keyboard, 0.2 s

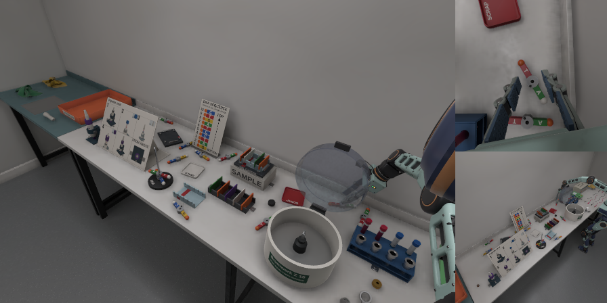R 550 795 779, -34 91 24, 40 -10 91, 47. Base. Camera 1687, 1 58 81, 100 -2 0

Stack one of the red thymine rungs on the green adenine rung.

> f11 e1
